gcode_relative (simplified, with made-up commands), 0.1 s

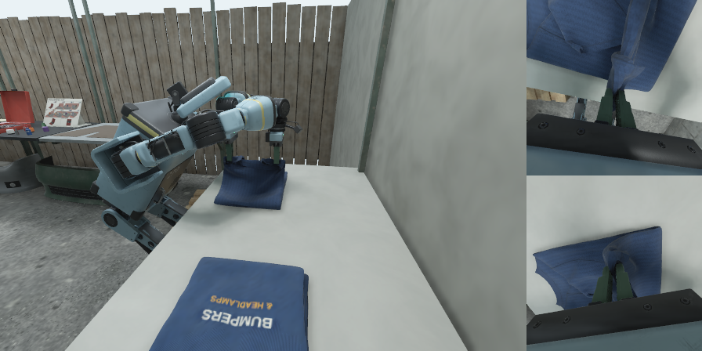R 582 -39 161, 0 -1 -100, 2 -100 1, 9. L 384 -41 163, -1 0 -100, 1 -100 -1, 7. Base. Camera 683 -943 481, -16 91 -39, 99 17 0

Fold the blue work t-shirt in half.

T1 G91 G1 X0.0 Y0.0 Z0.0 A0.0 B0.0 C0.0 S6.7
T2 G91 G1 X0.0 Y0.0 Z0.0 A0.0 B0.0 C0.0 S5.4
M100 (base) -0.3 15.2 0.0
